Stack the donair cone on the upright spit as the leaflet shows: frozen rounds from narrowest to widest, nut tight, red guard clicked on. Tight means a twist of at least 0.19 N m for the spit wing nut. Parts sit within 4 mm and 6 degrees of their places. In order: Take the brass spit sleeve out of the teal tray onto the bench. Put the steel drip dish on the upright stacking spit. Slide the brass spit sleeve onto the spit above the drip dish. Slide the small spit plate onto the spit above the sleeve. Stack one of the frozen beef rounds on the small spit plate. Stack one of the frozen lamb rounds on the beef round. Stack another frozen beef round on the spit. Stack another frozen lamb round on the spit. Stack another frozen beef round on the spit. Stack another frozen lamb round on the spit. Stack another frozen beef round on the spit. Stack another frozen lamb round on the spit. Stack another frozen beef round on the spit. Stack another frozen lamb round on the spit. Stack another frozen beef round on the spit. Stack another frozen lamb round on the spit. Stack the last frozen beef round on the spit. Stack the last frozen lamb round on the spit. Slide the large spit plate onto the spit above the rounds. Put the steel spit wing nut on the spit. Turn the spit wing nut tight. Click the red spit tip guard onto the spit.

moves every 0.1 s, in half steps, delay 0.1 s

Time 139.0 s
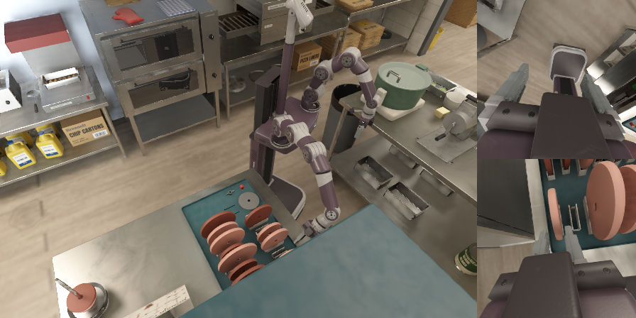C548 R571815393444577468450500587030e585732465 L683796565499600501443500418094e645688593

hold
hold
R491512498
R484526494498500500500
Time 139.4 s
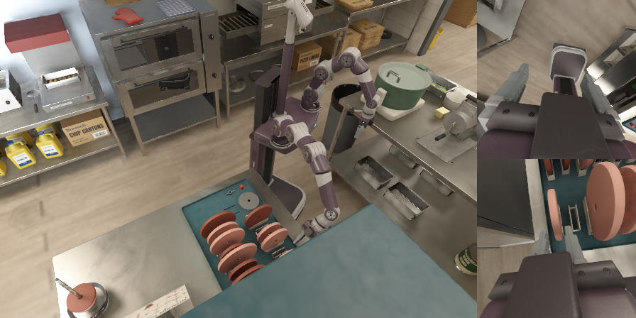C548 R570816393445577468450500587030e585733465 L683796565499600501443500418094e645688593

R481528490
R480526493
R480524493
R482522494
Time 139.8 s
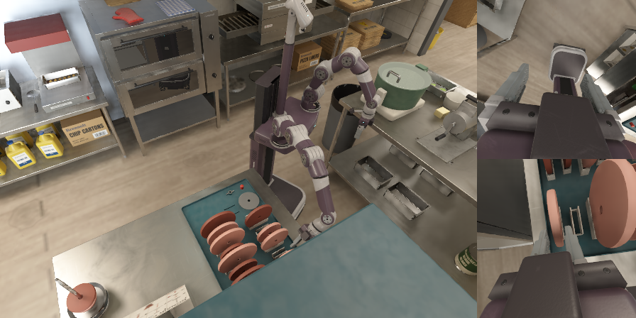C548 R566822391444576468450500587030e583739463 L683796565499600501442500418094e645688593

R489512497
hold
hold
hold
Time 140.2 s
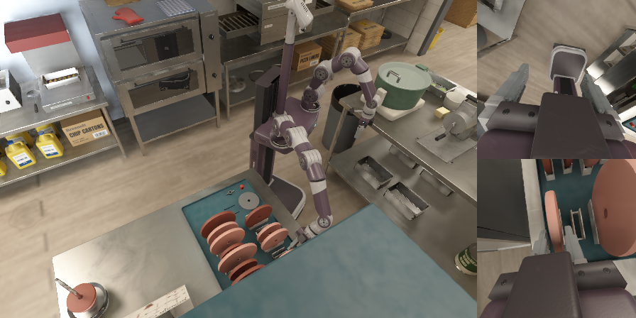C548 R564825390444576467450501587030e582741462 L683796565499600501443500418094e645688593

hold
R499498502500502500470
hold
R500498502500500500500
hold
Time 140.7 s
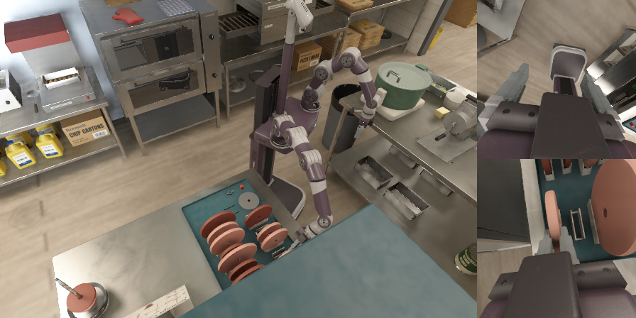C548 R564825390444576468451500587016e582741462 L683796565499600501443500418094e645688593

R500480502
R499450502
R499420502
R499402504
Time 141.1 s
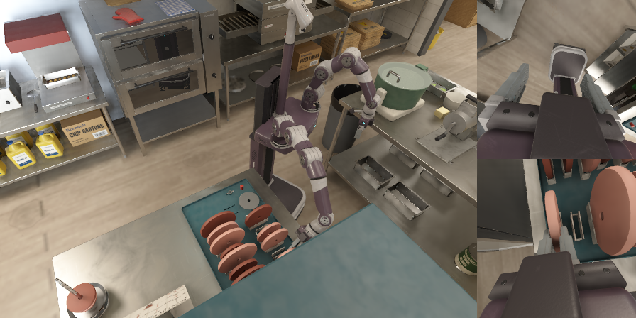C548 R564816389444577468450501587016e581734464 L683796565499600501442500418094e645688593

R501396504
R500396502
R498398500
R498398500
